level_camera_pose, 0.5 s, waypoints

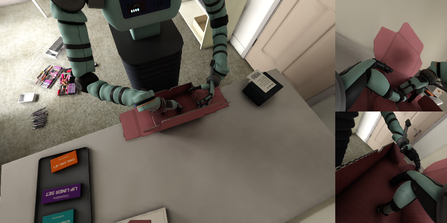R 14 658 292, 1 100 -1, 96 -1 27, 62, tips 13 2 104, 18 77 105, 3 77 105. L 123 595 335, -94 8 -34, -33 10 94, 68, tips 15 0 105, 17 -77 107, 6 -84 106. Base. Camera 1473, 0 91 40, 100 0 0
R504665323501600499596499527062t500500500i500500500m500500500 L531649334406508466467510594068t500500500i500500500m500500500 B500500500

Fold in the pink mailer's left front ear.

R503667323500600500596500527070t501496500m500508502 L531652333406509466467511594074t498503501i500493499m498498500 B500499500
